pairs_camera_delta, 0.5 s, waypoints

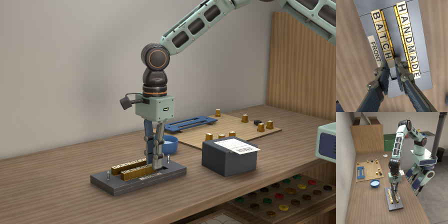R -38 130 1276, -2 97 25, -64 -20 74, 14. Base. Camera 1298, 2 -97 -25

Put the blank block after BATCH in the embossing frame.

position x=+0 y=+1 z=+0 grip=+14 | base forward=+0 left=+0 turn_left=+0.0
